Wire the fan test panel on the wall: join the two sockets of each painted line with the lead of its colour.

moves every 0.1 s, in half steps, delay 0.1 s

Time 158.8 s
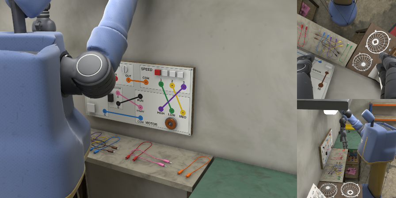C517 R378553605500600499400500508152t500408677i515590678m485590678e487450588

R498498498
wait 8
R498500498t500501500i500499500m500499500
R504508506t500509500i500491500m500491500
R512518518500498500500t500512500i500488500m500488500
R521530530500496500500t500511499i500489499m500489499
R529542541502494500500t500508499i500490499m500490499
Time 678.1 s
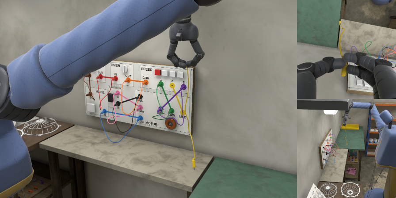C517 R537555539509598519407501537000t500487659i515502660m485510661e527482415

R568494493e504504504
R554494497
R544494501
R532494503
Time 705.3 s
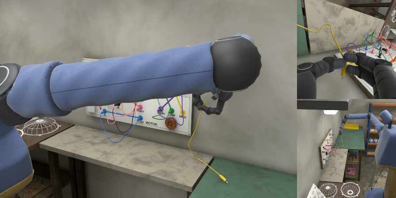C517 R552604553449570551431432524000t500487659i515502660m485510661e543529408

R469550535519500530500e510548506
R469548537517502526500t500506496i500496497m500494497
R469544543514502520500t500507496
R469542551510502514500
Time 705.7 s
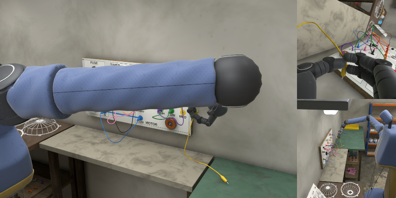C517 R547614560438554557444419516000t500487659i515502660m485510661e544536410

R463536559i500495497m500493496
R451526557t500508495
R443514549502500500500m500492496
R445504535t500509495i500494497e504504524
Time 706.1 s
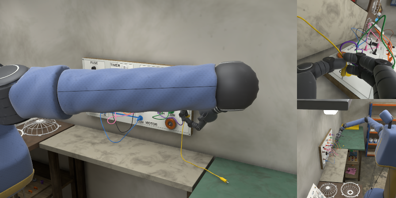C517 R538621572435550558448416514000t500487659i515502660m485510661e546541418

R456498523i500494496
R476496512t500510494m500491495
Ri500493496
Rt500511493i500493495
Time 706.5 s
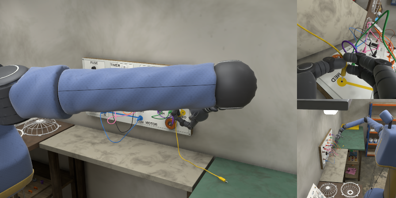C517 R531622576436549558448416514000t500487659i515502660m485510661e546542421

Ri500492495m500490494
Rt500512493
Rm500489494
Rt500512492i500491494
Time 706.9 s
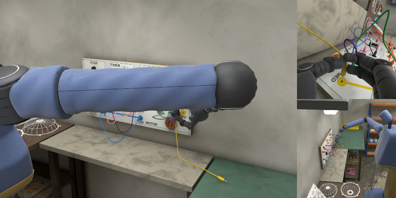C517 R531622577435549559448416514000t500488659i515502660m485510661e546542421

Rt500513492m500488493
R498496504
R500500520504500498500t500514491i500490494
R501502528506498496500m500487493
R500502524i500490493
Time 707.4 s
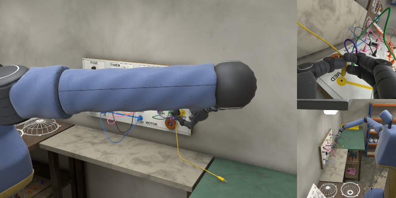C517 R531622579436549559448416512000t500488659i515502660m485510661e547542423

R498500516t500515490i500489493m500486492
R496498510
R496496510t500516489i500489492
R498496510i500488492m500485491
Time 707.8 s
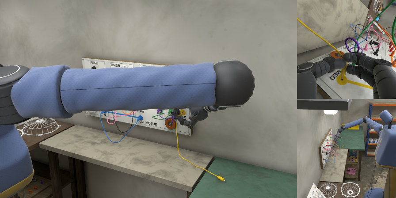C517 R532623583436549559447416511000t500488659i515501660m485510661e547542427

R498498506t500517489
R500498504
R500496504t500517488i500487491m500484490
Rt500518487
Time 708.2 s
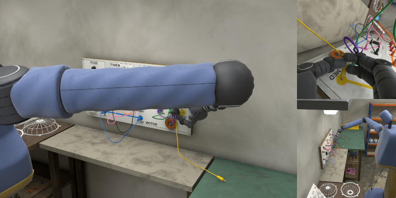C517 R532623584436548559447416511000t500488659i515502660m485510661e547543428

Rm500483490
R502494500
R508490494t500519486i500486490
R512488492
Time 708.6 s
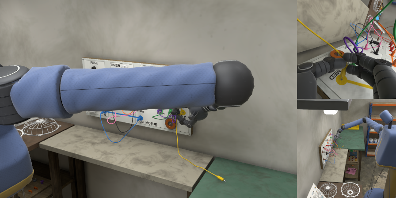C517 R532623584436548559447416511000t500488659i515502660m485510661e547543428

R514488494t500520486i500485490m500482489
R514488500
R514490508t500520485i500484489m500480488
R512492512
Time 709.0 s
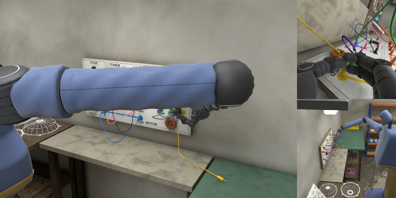C517 R534622583435548559447416511000t500489659i515502660m485510662e547542428

R512492516t500521484i500484488m500479486
R514492516i500483488
R512494514t500522483
Rm500478486
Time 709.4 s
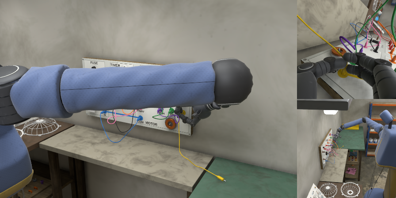C517 R535622584435549558447416511000t500489659i515502660m485510662e547542430

hold
Rt500523482i500482487m500477485
R506492506t500522483i500484488m500479486
R502494502t500512490i500495493m500489491e500494498
R496496498t500497498i500511498m500503496e500494494
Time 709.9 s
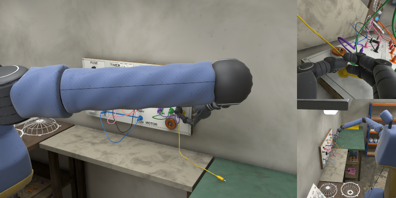C517 R535622584435548559447416511000t500489659i515502660m485510662e547542430

Rt500489501i500518500m500510498e500502496
Rt500487502i500519502m500510500
Rt500488502i500512502m500508501
R498492492t500496500i500504501m500503501
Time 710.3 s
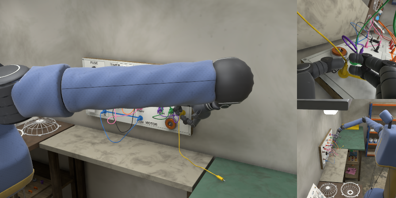C517 R535622584436548559447416511014t500481659i515517659m485518659e547541429

R504488480t500500499
R511480464
R519470446t500502500
R525466430494504494500t500501500
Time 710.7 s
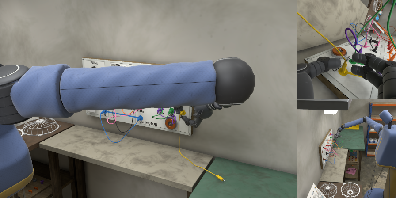C517 R537620580436548560447416511021t500477658i515521660m485521660e547541425

R526466418484510480500e489490428
R522468414473518467500e487500426
R518476416461524461500e489492448
R513482422451528457500e492470484
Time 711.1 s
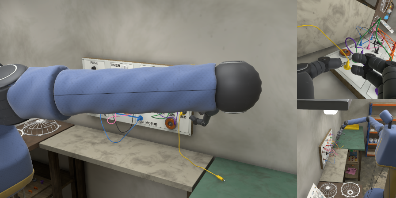C517 R543614563449562559438426524020t500478658i515521660m485521660e544540408

R511486426439532457500
R513488426433536461500
R513486434437534469500
R511488442442532477500e502426594
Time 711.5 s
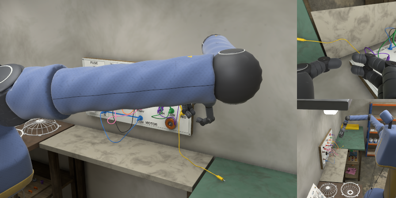C517 R548613546484592535432464564020t500478658i515521660m485521660e543531409

R509490456454526485500e496426588
R505490470466518491500e491428572
R500494482478510494500e493452550
R498494494e496474526
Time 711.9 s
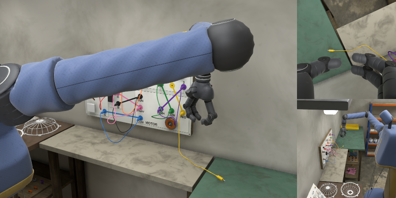C517 R551612534499600503445497583020t500478658i515521660m485521660e542514426

Re500494512
hold
hold
R504508496500514500500e498496502
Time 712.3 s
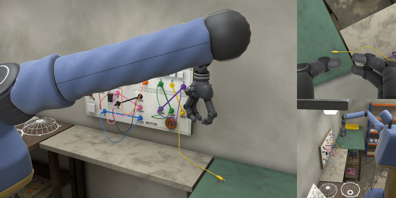C517 R551612534500600500445500584020t500478658i515521660m485521660e542513427

R512522492500528500500e498494500
R522536490500544500500e502508500
R532550487500560500500e508528498
R542566483502576500500e510540494
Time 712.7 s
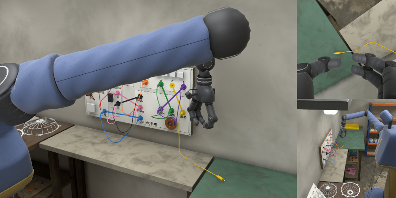C517 R554617533500600500463500593020t500478658i515521660m485521660e542513427

R548578479502586498500e512548496
R550580477500592498500e512550498
R548578477502592498500e510546496
R542568481502580498500e508540496
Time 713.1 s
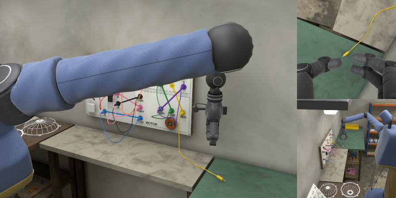C517 R565634529499600499526501596020t500478658i515521660m485521660e544521427

R534556483502566498500
R526540489502550498500
R516526492502534498500
R506512496502516498500
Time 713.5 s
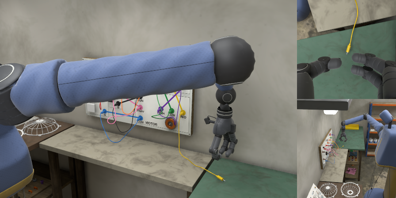C517 R574647525499600500571501570020t500478658i515521660m485521660e545529426

R500500498500504500500
R498496498500500500500
R496496500
R496500500
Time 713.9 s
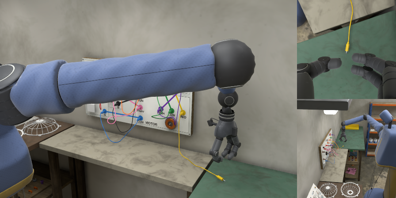C517 R575649525499600500576500565020t500478658i515521660m485521660e545530426

R494510504
R490524508
R486542514
R486556518
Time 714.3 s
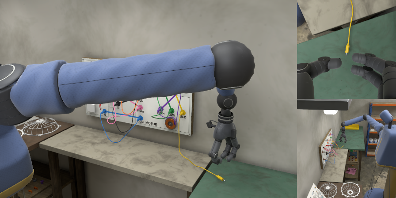C517 R575652526500600500576500565020t500478658i515521660m485521660e546531427

R484564518500498498500
R484564518e506544522
R488554512e506548512
R494542504e504534508
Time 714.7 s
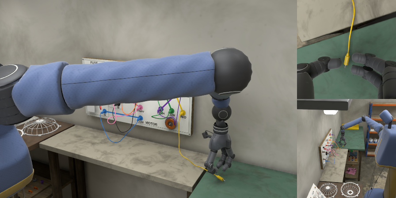C517 R572667530500600499575500566020t500478658i515521660m485521660e547538434

R496528500e502516508
R496520498e500510510
R496508500
hold
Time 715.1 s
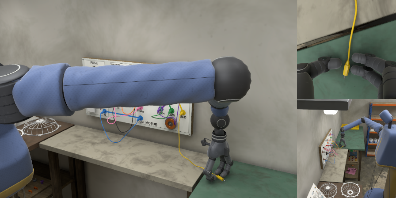C517 R571674531500600500576500566020t500478658i515520659m485521660e547542435

Rt500500501
Rm500500501
Rt500503501i500497501m500496501
Rt500504501i500496501
Ri500496501m500495501
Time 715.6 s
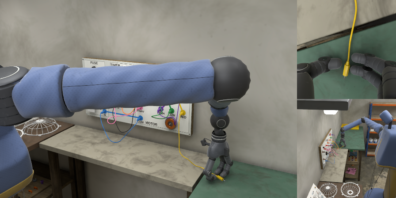C517 R571674531500600500575500566017t500480658i515519659m485519660e547542435

Rt500503500i500496500m500495500
Rt500503500i500496500m500495500
Rt500503501i500496501m500495501
Rt500503501i500496501m500496501
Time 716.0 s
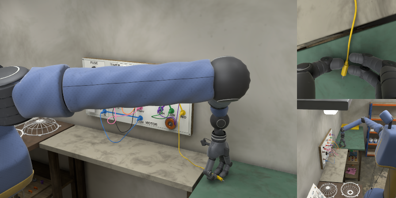C517 R571674531500600500575500566007t500484658i515514659m485513660e547542435

Rt500498501i500496501m500501501
Ri500495500m500502500
Ri500495500
Ri500495500
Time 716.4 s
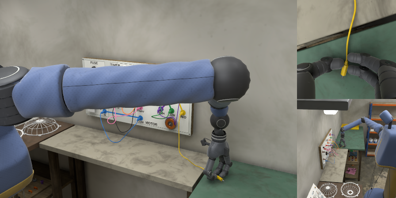C517 R571674531500600500575500566006t500483658i515510660m485513660e547542435

Ri500496501
Ri500496501
Ri500496501
Rt500505499i500498499m500497499
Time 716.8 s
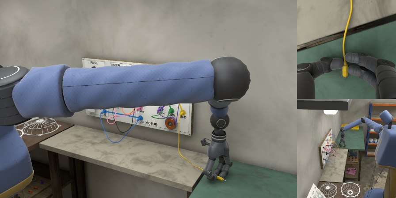C517 R571674531500600500576500566004t500483658i515505659m485514659e547542435

Rt500514493i500491495m500489495
Rt500522486i500485489m500482490
Rt500522485i500483489m500480489
R496498498
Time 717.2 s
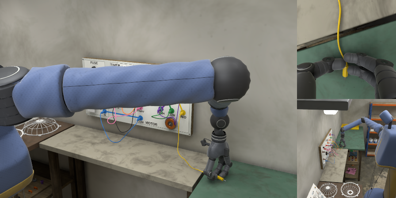C517 R571675531500600500575500566000t500487657i515503658m485512658e547542435

R496484498t500521486
R496464498500498500500i500483489
R490438500500492500500t500519487i500485490m500482491
R482418500500482500500t500516490i500487493m500484493
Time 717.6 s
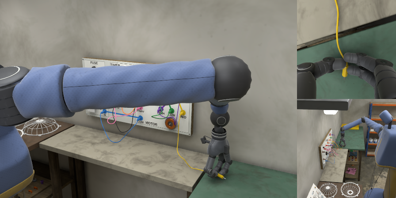C517 R571670531500600500574500567000t500488657i515503659m485512659e547541434

R468400503498466498500t500513492i500490494m500487494e496462490
R454392505496448496500t500514492i500489494e494450496
R440390507494430496500t500517490i500488492m500484492e494454498
R432392507494420496500t500519487i500486490m500483490e492454496
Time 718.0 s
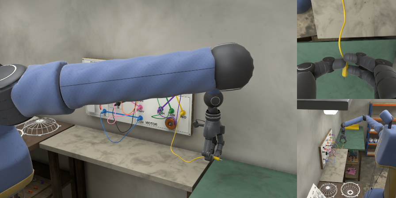C517 R563648531503600500550499587000t500487658i515502659m485512660e546532430

R428392511496418496500t500521485i500484489m500480489
R424394515496418494500t500523483i500482487m500479487
R422396525496420494500
R417400534496424492500e490448524
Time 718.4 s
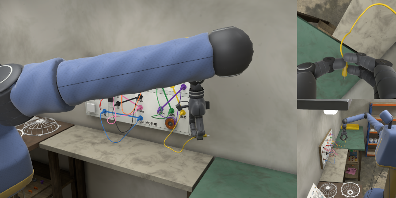C517 R548625534508600502490499599000t500488658i515502659m485511660e544523427

R417406542498428492500e487444528
R415410546502432492500e488452524
R417412546504434492500e488458520
R419412548504434492500e488460520
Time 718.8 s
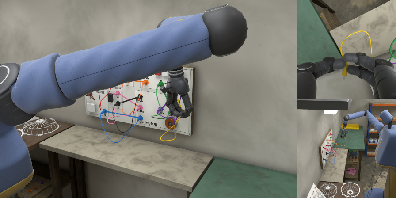C517 R530605543513599508440501580000t500488658i515502659m485511660e541511432

R425420561506440494500e487462528
R432432579510450494500e485460536
R456456597512466494500e479450548
R480480608514482494500e483464558
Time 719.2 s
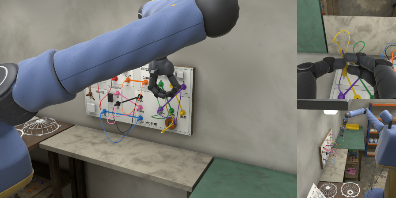C517 R515590559513597520412502548000t500488658i515502659m485512660e538500439

R502496598512494496500e491488558
R516510580508498498500e497506550
R521512556e501512536
R517508536e504512524
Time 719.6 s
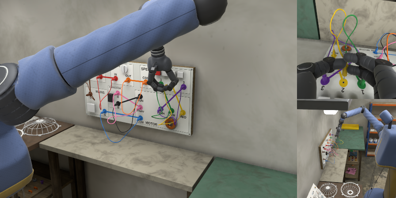C517 R517590580514596526409502542000t500488658i515502659m485512660e534494455

R510502518e504510508
Rt500520486i500484489m500481489
Rt500518488i500486491m500484491
Rt500514491i500489493m500486493
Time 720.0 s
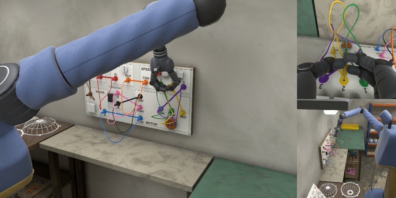C517 R518591583514595527410501543000t500488658i515502659m485512660e534495457

Rt500511493i500492495m500489495
hold
hold
R498498498
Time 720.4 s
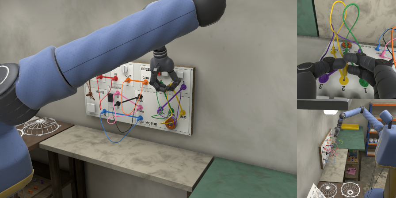C517 R519591583514595527410501543000t500487658i515502660m485512661e534495456

hold
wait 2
R500500508500502500500
R502502516
R504506520502504500500
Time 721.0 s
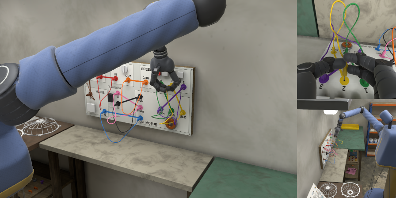C517 R519591583514595527410501543000t500487658i515502659m485512661e534495457

R506506520
R504504516
R502502512
R502502508
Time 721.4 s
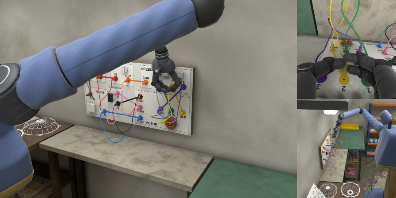C517 R521593588515595527411501545000t500487658i515502659m485512661e534496461

R502502508
R500500508
R500498506
hold
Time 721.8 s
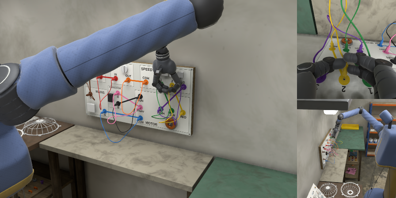C517 R522594590515595527411501545000t500487658i515502659m485512661e534497463

R498496502500502500500
Rt500514492i500490494m500486493
Rt500516489i500488492m500484491
Rt500520486i500485490m500482489
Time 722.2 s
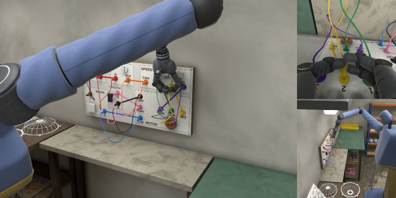C517 R522594590515595527411501546000t500487658i515502659m485512661e534497463

R498488500t500522484i500484488m500480488
R498478500t500524483i500482487m500478487
R498474504e496490500
R500476506t500523482e494488504
